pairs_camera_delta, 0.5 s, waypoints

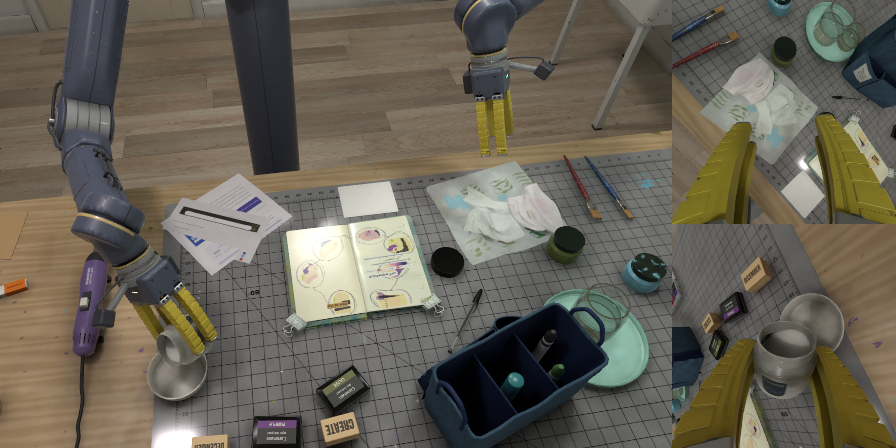R -245 196 888, 39 83 41, -77 4 64, 68. L 313 -156 1028, 24 86 45, -38 51 -77, 76. Camera 891, 1 -62 -79

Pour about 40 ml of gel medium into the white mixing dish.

R: position x=-3 y=+1 z=-3 rotation rx=+16.2 ry=+10.5 rz=-8.1 grip=-14 | L: position x=+9 y=-20 z=+3 rotation rx=-1.6 ry=+3.3 rz=+1.0 grip=-1
